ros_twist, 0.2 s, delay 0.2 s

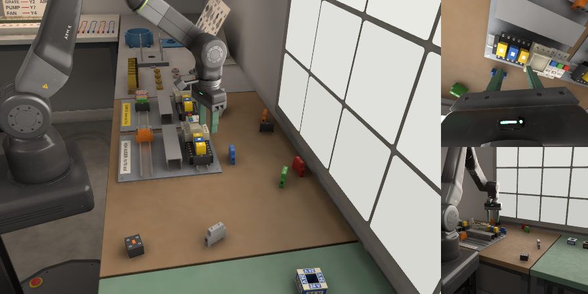R 524 -61 960, -1 0 -100, -16 99 1, 50. Base. Camera 135 -936 1494, 37 76 -54, 90 -43 3

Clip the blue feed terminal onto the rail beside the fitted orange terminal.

twist: {linear: {x: 0.117, y: -0.096, z: -0.080}, angular: {x: -0.03, y: 0.03, z: -0.83}}
gripper: {position: 0.050}
cmd_vel: {linear: {x: 0.000, y: 0.000}, angular: {z: 0.00}}
